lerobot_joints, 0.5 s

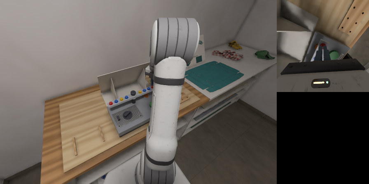R joints 33 17 106 0 56 27, 470 -266 171, 1 -1 -100, -86 -51 0, 5. Torso joints 504. Base. Camera -4 110 660, 64 -35 -69, -48 -88 0
{"j1.pos": 32.8, "j2.pos": 17.3, "j3.pos": 105.9, "j4.pos": -0.4, "j5.pos": 55.9, "j6.pos": 26.8, "grip.pos": 5, "t1.pos": 504.2, "forward.pos": 0.0, "left.pos": 0.0, "turn_left.pos": 0.0}

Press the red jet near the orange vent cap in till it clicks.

{"j1.pos": 34.2, "j2.pos": 19.0, "j3.pos": 105.7, "j4.pos": 2.6, "j5.pos": 56.0, "j6.pos": 23.8, "grip.pos": 7, "t1.pos": 504.2, "forward.pos": 0.0, "left.pos": 0.0, "turn_left.pos": 0.0}
